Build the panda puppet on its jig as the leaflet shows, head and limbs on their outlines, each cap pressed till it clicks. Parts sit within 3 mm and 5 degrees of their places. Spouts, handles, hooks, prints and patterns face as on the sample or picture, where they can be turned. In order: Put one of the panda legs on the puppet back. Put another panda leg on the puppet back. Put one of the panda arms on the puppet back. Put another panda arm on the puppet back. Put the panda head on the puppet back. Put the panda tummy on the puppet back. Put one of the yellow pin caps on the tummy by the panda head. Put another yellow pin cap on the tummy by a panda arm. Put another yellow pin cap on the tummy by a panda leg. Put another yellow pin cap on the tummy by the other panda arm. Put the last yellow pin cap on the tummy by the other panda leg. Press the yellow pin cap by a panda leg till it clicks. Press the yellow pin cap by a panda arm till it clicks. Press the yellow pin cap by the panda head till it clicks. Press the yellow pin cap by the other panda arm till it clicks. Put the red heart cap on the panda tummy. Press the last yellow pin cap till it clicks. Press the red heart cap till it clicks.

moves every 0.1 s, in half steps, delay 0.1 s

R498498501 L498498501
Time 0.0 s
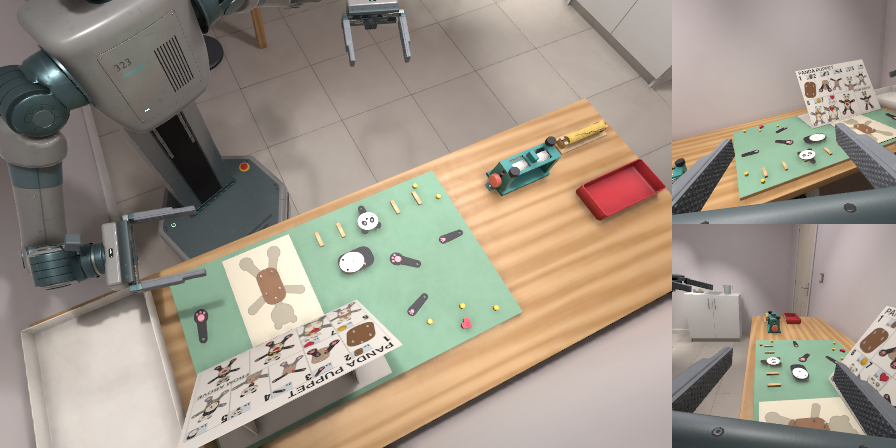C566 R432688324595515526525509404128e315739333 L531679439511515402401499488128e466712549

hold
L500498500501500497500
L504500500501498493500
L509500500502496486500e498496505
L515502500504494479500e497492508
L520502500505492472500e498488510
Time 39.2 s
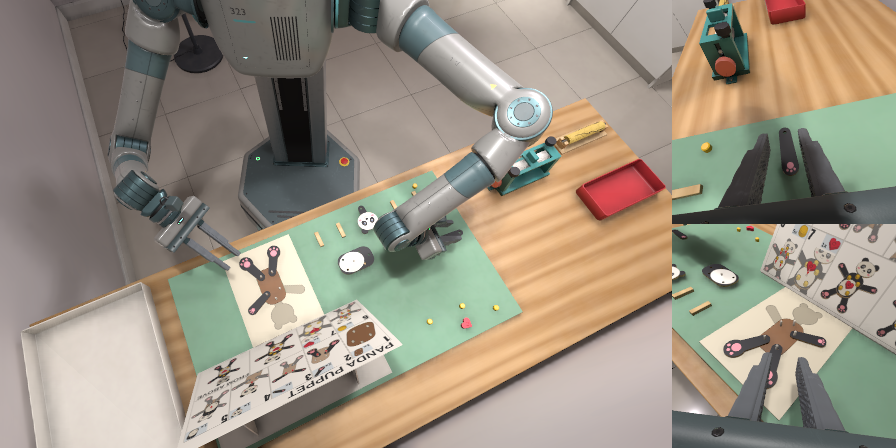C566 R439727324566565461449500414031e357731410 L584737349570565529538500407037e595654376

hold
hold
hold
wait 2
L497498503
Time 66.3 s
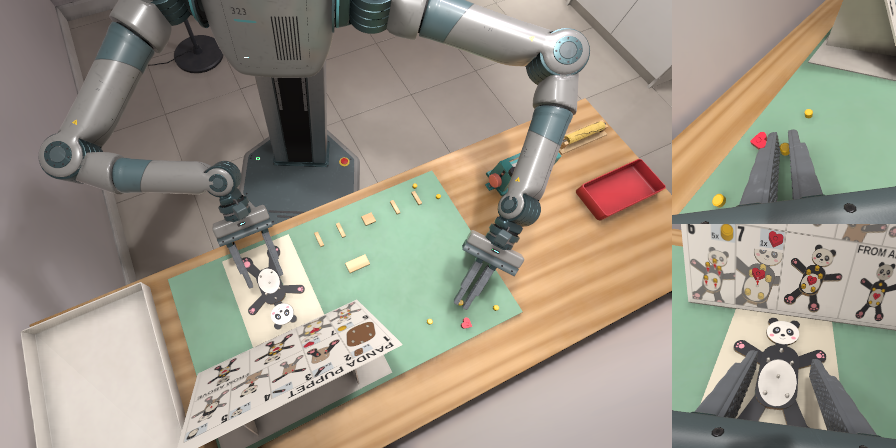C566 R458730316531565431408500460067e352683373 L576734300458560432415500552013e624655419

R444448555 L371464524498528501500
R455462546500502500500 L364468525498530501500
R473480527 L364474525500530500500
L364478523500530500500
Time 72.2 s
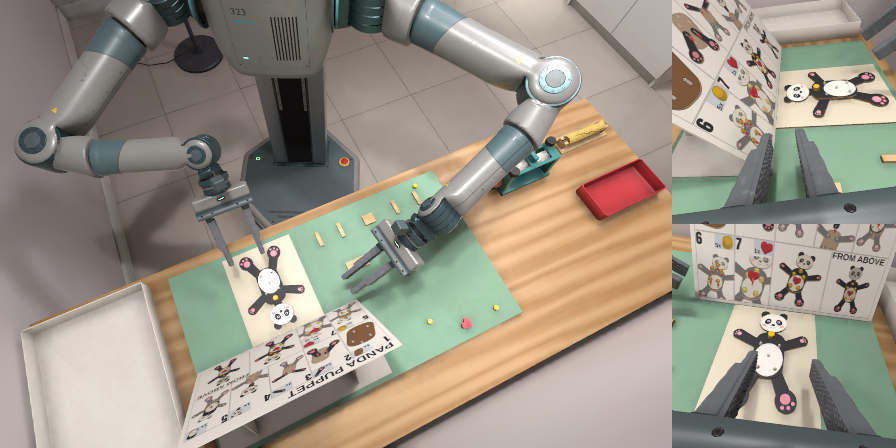C566 R449722325530565430408500461067e344679377 L517725309432558455444500583030e613650398

L640512480501464497500
L639518469501462497500
L632524453501460497500
L626532443503460497500
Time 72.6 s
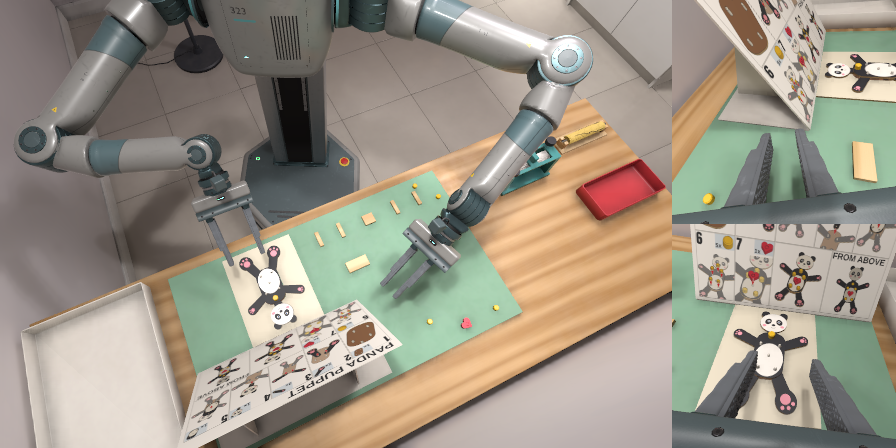C566 R449722325530565430408500461067e344679377 L541729304444558441428500569030e619649407

L610536432503462497500
L593538429503466497500
L570532436501472497500
L550522450501480497500
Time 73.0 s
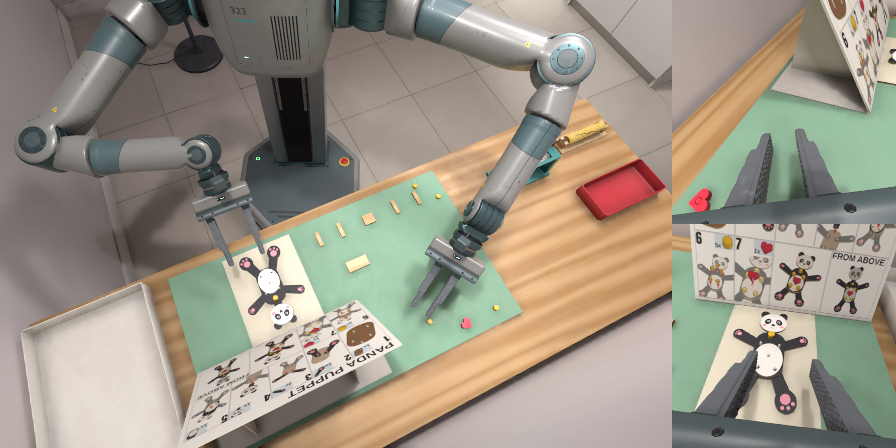C566 R449722325530565430408500461067e344679377 L558735293457560432415499553030e615644401

R499498503 L528510470
L511504486499494498500
hold
hold
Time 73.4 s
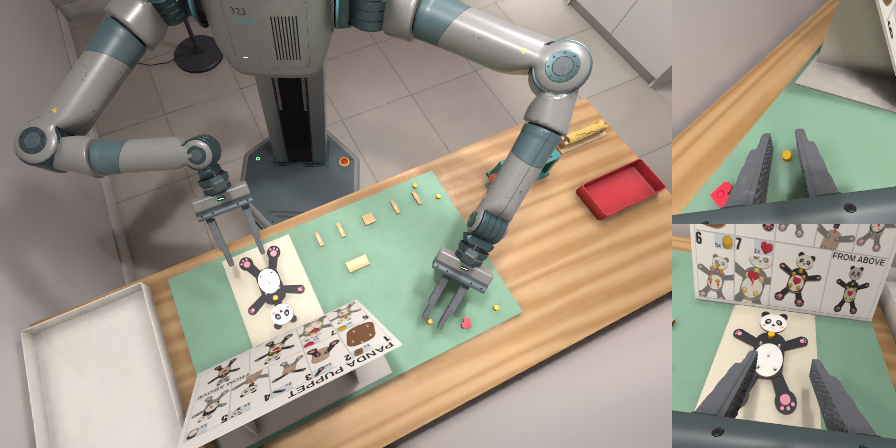C566 R449722325530565430408500461067e344679377 L561737289461560430413500548030e613642397

hold
hold
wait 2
L495496504
hold
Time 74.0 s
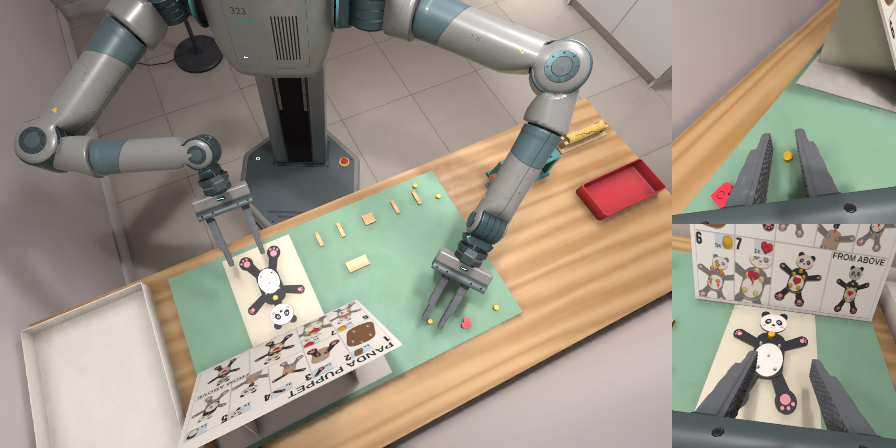C566 R449722325530565430408500461067e344679377 L561737288461560430412500548030e612642396

hold
hold
hold
L497508503
L495518504e498522495
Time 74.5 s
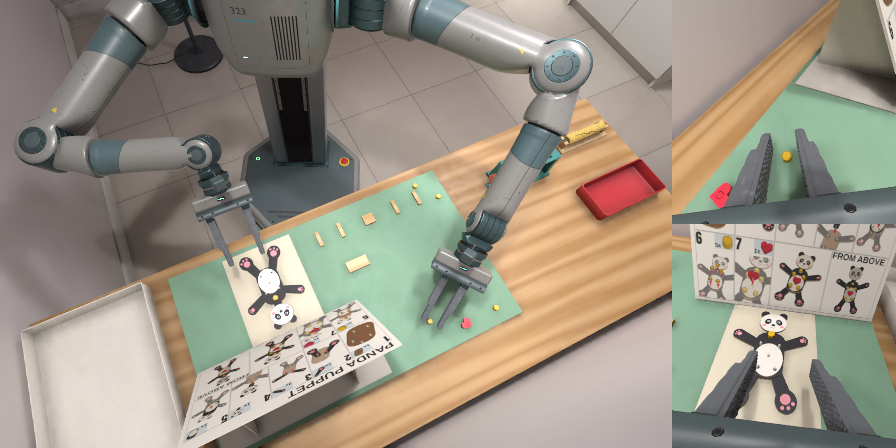C566 R449722325530565430408500461067e344679377 L561737288461560430412500548030e612641396

L495526504e501534497
L496524502
L499516503
L499510503
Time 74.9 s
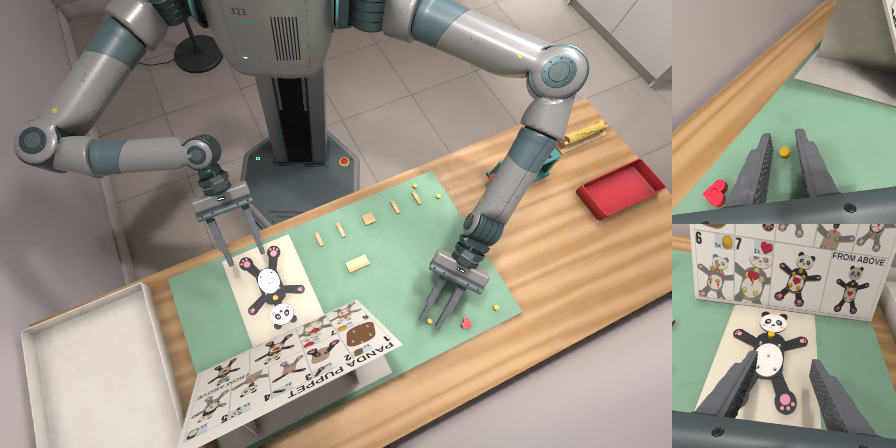C566 R449722325530565430408500461067e344679377 L561741289461560430412500548030e612646396

L497504503
hold
hold
L496496502500500500470
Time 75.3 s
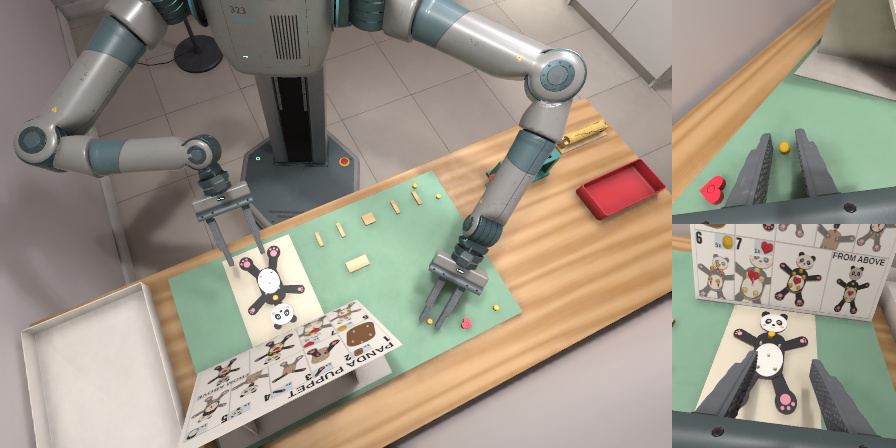C566 R449722325530565430408500461067e344679377 L561743289461560430412500548030e612647396

hold
hold
hold
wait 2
R511494519500496500463 L497476503
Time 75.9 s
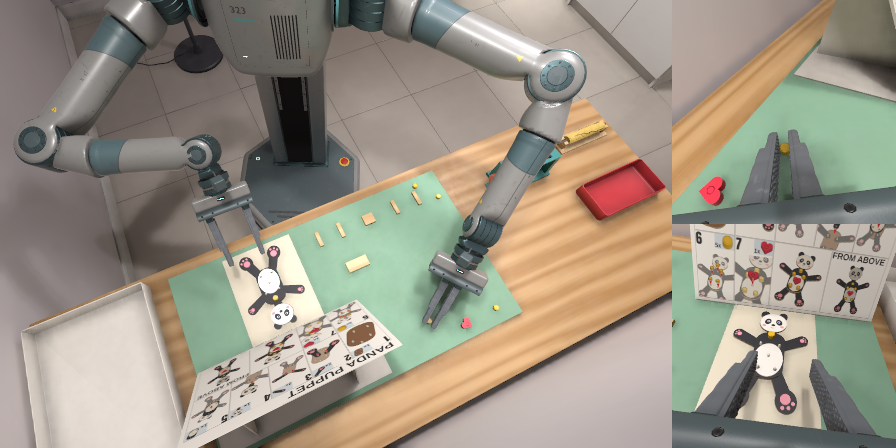C566 R449722325530565430408500461067e344679377 L561743289461560430412500548012e612647396

R527490536500490500500 L493456505
R549484562500482500500e523500483 L475442513498504501500
R566480580500476500500e533496475 L452446525498510501500
R582478593500470500500e545498469 L420454542496518502500
